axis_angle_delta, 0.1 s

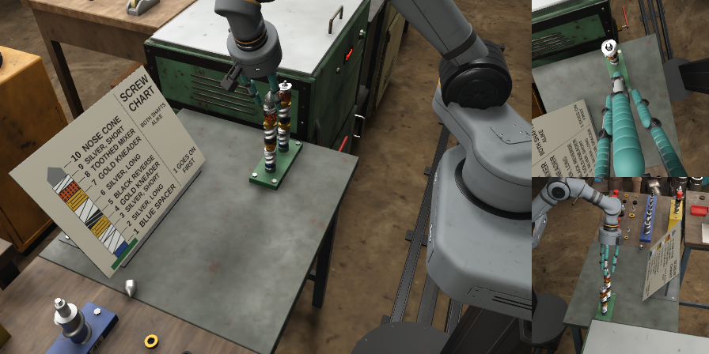R 530 -206 253, -6 -40 -91, -92 -33 21, 44. Base. Camera 265 612 841, 23 -67 -70, -95 -32 -1

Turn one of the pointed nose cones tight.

position: 0.0 -0.2 -0.3; rotation: 0.99 -0.11 -0.03 9.6
